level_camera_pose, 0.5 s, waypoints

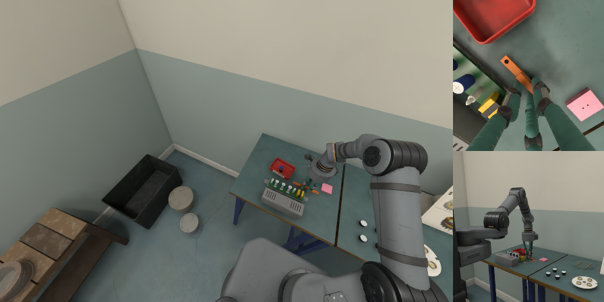R 422 788 386, 0 100 -1, 48 1 88, 19. Camera 807, 0 78 63, 100 0 0
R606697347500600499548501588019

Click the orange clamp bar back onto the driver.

R603680347500600500548501588010
